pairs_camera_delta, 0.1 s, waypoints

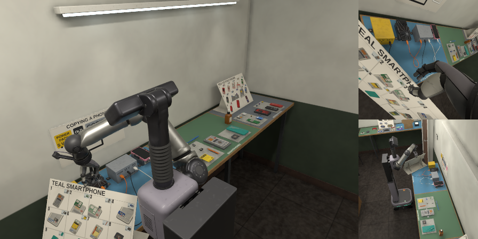R -366 255 957, -6 99 9, 29 -6 95, 24, tips 13 23 103, 20 59 105, 5 60 104, -8 34 55. Base. Camera 917, -5 -90 -44

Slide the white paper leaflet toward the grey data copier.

position x=+0 y=+24 z=+6 rotation rx=-0.3 ry=+0.0 rz=+0.0 grip=+8 thumb thumb_x=+0 thumb_y=-7 thumb_z=+2 index index_x=+0 index_y=+3 index_z=+1 middle middle_x=+0 middle_y=+2 middle_z=+2 ring ring_x=+0 ring_y=+0 ring_z=+1 | base forward=+0 left=+1 turn_left=+0.0
